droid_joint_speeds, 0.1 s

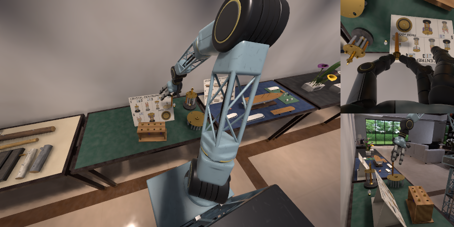R joints 36 22 27 115 -15 23 -82, 719 -129 354, 38 -1 -92, 13 99 5, 8, tips 0 -17 175, 30 95 176, 0 14 178, -30 95 176. Torso joints 663. Base. Head -22 48. Camera 13 174 963, 62 -25 -74, -38 -93 0

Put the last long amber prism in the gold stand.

[0.09, 0.16, -0.17, -0.31, -0.01, 0.12, 0.05, 1.00, 0.000, 0.000, 0.000, 0.000, 0.000, 0.000, 0.000, 0.000, 0.000, 0.000, 0.000, 0.000, 0.000, 0.000, 0.000, 0.00, 0.00, 0.00]
